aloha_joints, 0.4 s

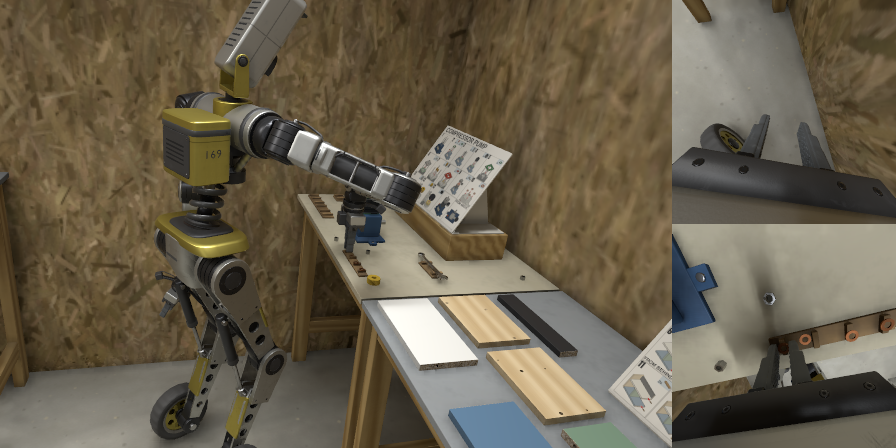R joints 65 54 -91 119 66 -79 -83, 346 -198 826, 0 0 -100, -49 -87 0, 15. L joints 9 18 -121 29 44 -32 22, 20 360 420, -22 40 -89, 83 56 4, 40. Torso joints 426. Base. Camera -707 -1142 1448, 67 64 -36, 72 -69 11
[0.156, 0.310, -2.112, 0.507, 0.774, -0.559, 0.381, 0.36, 1.126, 0.942, -1.585, 2.083, 1.154, -1.382, -1.445, 0.14, 0.426, 0.000, 0.000, 0.000]

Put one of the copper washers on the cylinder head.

[0.156, 0.310, -2.112, 0.505, 0.775, -0.558, 0.380, 0.36, 1.228, 0.933, -1.490, 2.126, 1.293, -1.513, -1.330, 0.11, 0.426, 0.000, 0.000, 0.000]
